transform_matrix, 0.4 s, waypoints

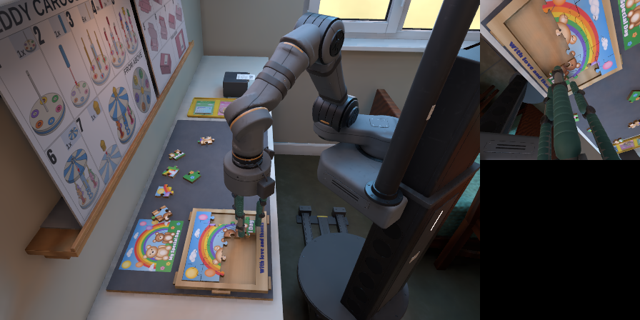R 97 477 49, 0 -1 -100, 45 89 0, 46. Base. Camera -301 779 633, 64 -46 -61, -58 -82 1
matrix: -0.892 0.452 0.003 0.097 0.452 0.892 -0.006 0.477 -0.005 -0.004 -1.000 0.049; gripper: 0.046
base: 0.000 0.000 0.000

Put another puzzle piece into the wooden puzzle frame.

matrix: -0.892 0.453 -0.002 0.092 0.453 0.892 -0.007 0.476 -0.002 -0.007 -1.000 0.045; gripper: 0.036
